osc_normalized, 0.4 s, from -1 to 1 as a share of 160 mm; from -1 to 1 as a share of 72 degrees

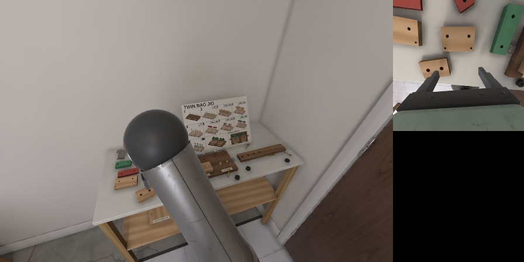R 497 150 56, 0 0 -100, 18 -98 0, 96. Base. Camera 15 123 677, 77 -25 -59, -31 -95 0

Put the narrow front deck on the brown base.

[-0.064, 0.377, -0.026, -0.002, 0.007, 0.035, -0.75, 0.000, 0.000, 0.000]
